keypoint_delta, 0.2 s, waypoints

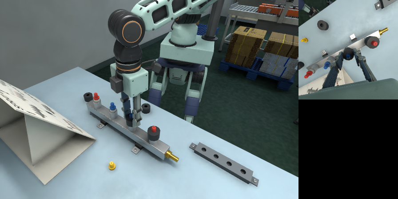R -47 390 384, 0 100 0, 65 0 -76, 38. Base. Camera 496, 2 63 77, 100 -3 0

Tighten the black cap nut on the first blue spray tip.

R495499502505500494493500508 B500500500
